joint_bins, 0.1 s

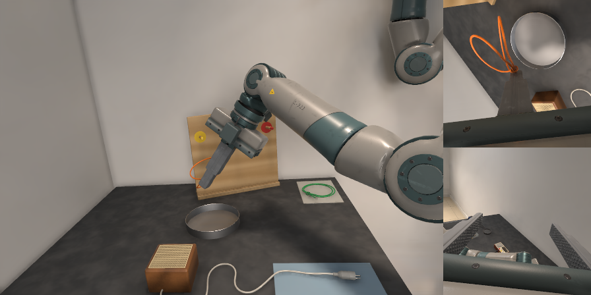R joints 46 -11 -9 134 -109 102 -6, 447 101 629, 8 98 -17, 99 -6 11, 128. L joints 21 15 -11 97 -8 -91 116, 681 369 126, 45 36 -82, -81 -21 -54, 0. Torso joints 890. Camera 187 762 392, 71 -65 -28, -69 -71 -10

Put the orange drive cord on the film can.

128 128 128 128 128 128 128 255 131 131 120 124 125 124 122 0 128
